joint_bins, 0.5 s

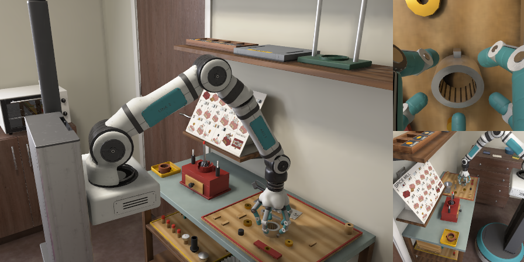R joints 11 53 95 0 32 37, 603 -108 48, 0 0 -100, 67 -74 0, 76, tips 0 -46 146, 44 -14 147, 26 37 146, -27 37 146, -44 -14 146. Torso joints 811. Camera -193 -948 818, 46 82 -34, 87 -49 0

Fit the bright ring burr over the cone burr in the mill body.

128 130 128 128 127 128 105 128 134 128 122 130 128 125 123 128 131 124 128 134 130 128 128
